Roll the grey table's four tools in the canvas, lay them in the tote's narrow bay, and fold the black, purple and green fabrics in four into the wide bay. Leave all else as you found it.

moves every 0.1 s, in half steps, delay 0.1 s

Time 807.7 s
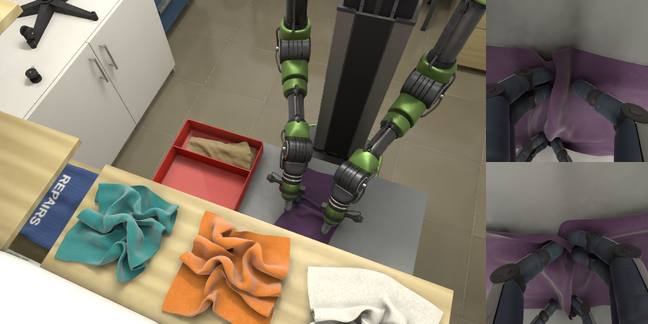C561 R522789373510599496539500592007t500487645i512510645m488512646e525714475 L549789356493599508461504408020t500514642i512477644m488478645e616713430

Lt500503502i500500502m500499501
Lt500503502i500499502
L502502502t500506502i500497502m500497501
Lt500509502i500496501m500497501
L503504505t500518502i500488501m500489501
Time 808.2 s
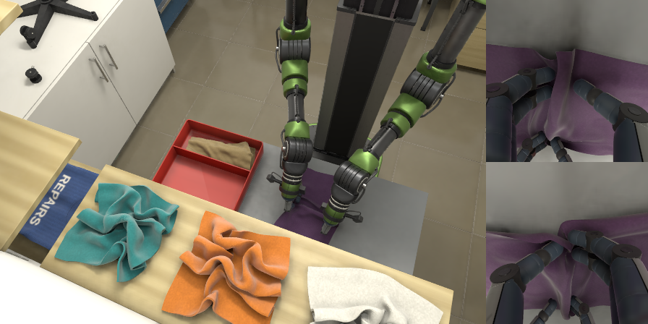C561 R522789373510599496539500592007t500487645i512510645m488512646e525714475 L549789356492599508461504408021t500516643i512479645m488477646e616713430

L503504507t500511502i500495501m500497500
L503504507t500519502i500487501m500491500
Lt500513502i500494501m500498500
L503506505500500500500t500522500i500485500m500491500
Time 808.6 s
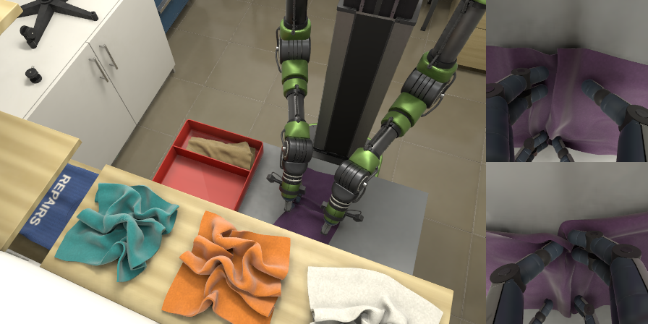C561 R522789373510599496539500592007t500487645i512509645m488512646e525714475 L549789356492599507461504408037t500526644i512471646m488471646e616713431

L503506507t500515501i500496500m500497500
Lt500521500i500492500m500491500
L503506507m500495500
Lt500516499i500493500m500493500
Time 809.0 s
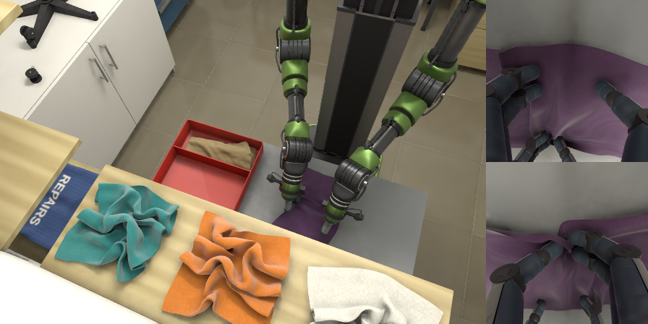C561 R522789373510599496539500592007t500487645i512509645m488512646e525714475 L549788357492599507461503408061t500541645i512462647m488464646e617713432

Lm500495500
L501506504500500500500i500494500
Lt500506500i500494500
Lt500498501i500501500m500503500
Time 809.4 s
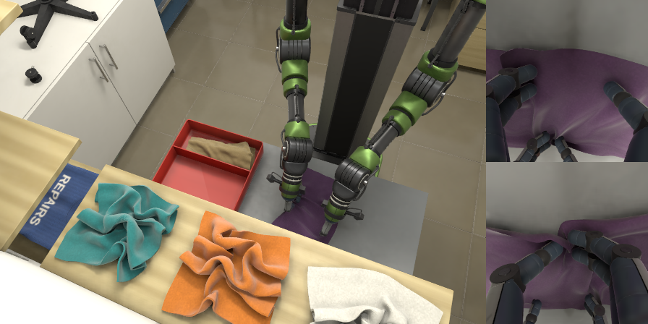C561 R522789373510599496539500592007t500487645i512510645m488512646e525714475 L549789357492599507461503408075t500551644i512459646m488458647e617713432

Lt500490501i500505500m500507500
Lt500485500i500509500m500511499
Lt500484499i500510499m500510499
hold
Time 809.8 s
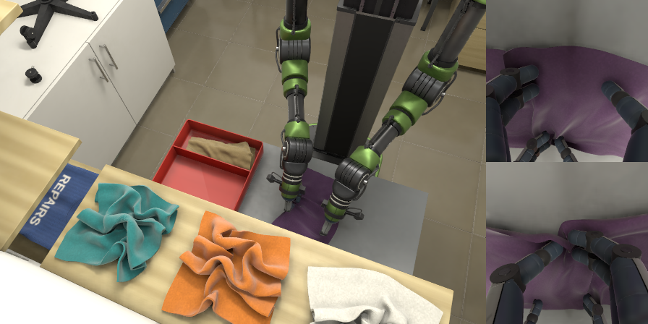C561 R522789373510599496539500592007t500487645i512510645m488512646e525714475 L549789357491599506461502408066t500546645i512462646m488463646e617713432

Li500507500m500505500
Lt500496500
Lt500498501
hold
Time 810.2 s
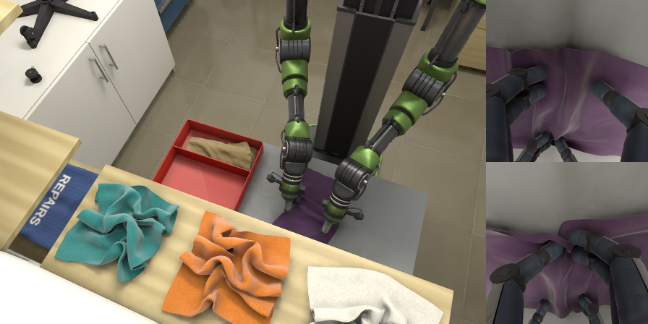C561 R522789373510599496539500592007t500487645i512510645m488512646e525714475 L549789357492599506461502408048t500535644i512471645m488471646e618713433

hold
Li500501501
L501504504t500500501m500500501
L501500504
L499496504504500501500
L497490504504502503500i500498500m500499500
L492486503t500499500i500496500m500497500
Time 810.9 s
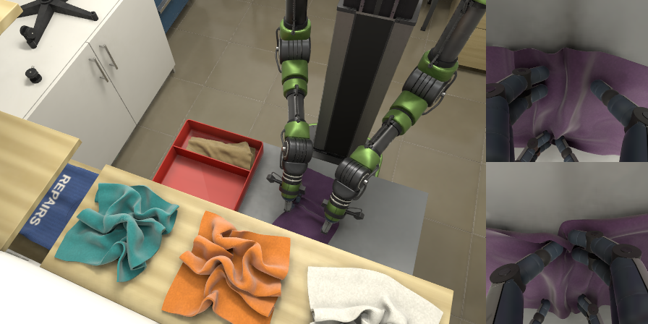C561 R522789373510599496539500592007t500487645i512510645m488512646e525714475 L549788358491599506461503408047t500536646i512472646m488471647e618713433

L486486502501504504500t500499500i500495500m500496500
L482492501503504505500
L479498503503504505500
L481504503
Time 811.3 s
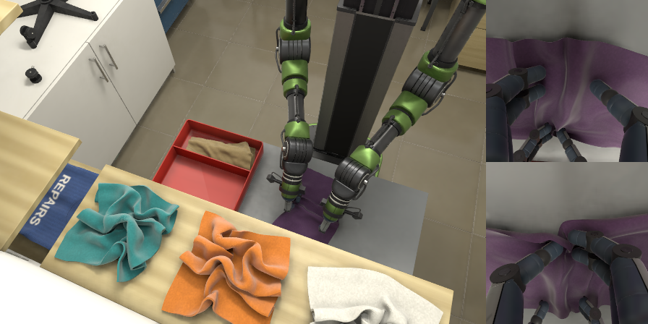C561 R522789373510599496539500592007t500487645i512510645m488512646e525714475 L547786358489599508459503409049t500535646i512468646m488468647e617713432

L483510504502502502500
L490512502
L494512501
L498510502
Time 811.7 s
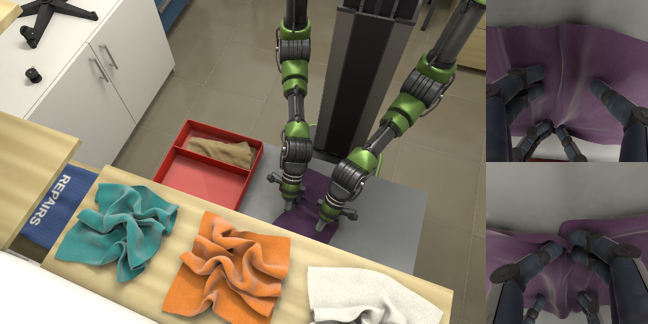C561 R522789373510599496539500592007t500487645i512510645m488512646e525714475 L544788358488599510458504410050t500534646i512468646m488467647e616713431

hold
hold
L502506502504502499500t500499500i500502500m500502500
Lt500495499i500504499m500504499
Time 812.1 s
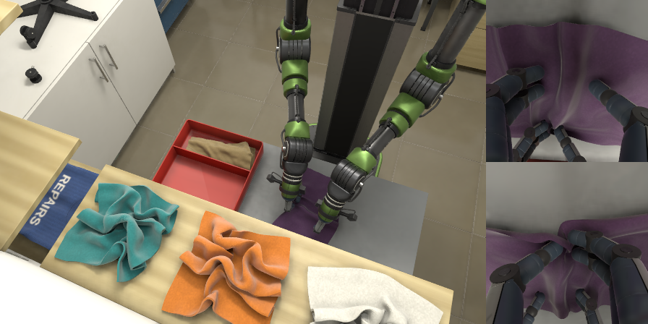C561 R522789373509599496539500592007t500487645i512509645m488512646e525714475 L544788358488599509458503410049t500533645i512467646m488467647e615713430

L502508502506502499500t500489498i500508499m500508499
Lt500483496i500512497m500513497
L501506504504500499500t500484496i500512498m500512498
Lt500488497i500511498m500511498
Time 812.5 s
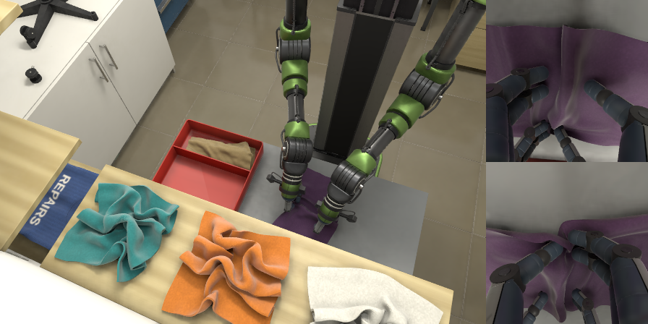C561 R522789373510599496539500592007t500487645i512510645m488512646e525714475 L544789358488599512457505410034t500525643i512474645m488474645e615712429

L502502502502500498500t500492498i500509499m500508498
L502502502502500498500t500495500i500507500
L500502502502500498500m500504500
L500500500t500499501
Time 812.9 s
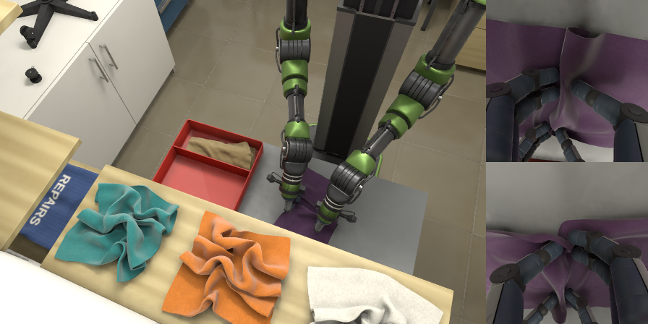C561 R522789373510599496539500592007t500487645i512510645m488512646e525714475 L544789359489599513457507410010t500512640i512484643m488486643e614712429

L500502500502502498500i500502501
Lt500499501i500503501m500502501
Lt500498500i500504500m500502500
L502502502502500500500t500496499i500506499m500504499
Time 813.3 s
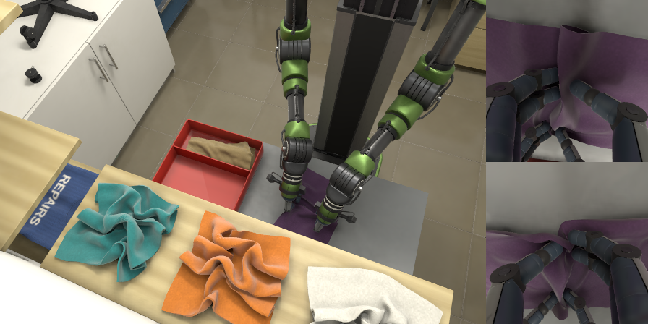C561 R522789373510599496539500592007t500487645i512510645m488512646e525714475 L544789358490598515456509410008t500511642i512485644m488487644e613712428

Lt500493498i500508498m500506498
L502502502502500500500m500505499
L502502502t500495499i500504499
Lt500499501i500501501m500501501
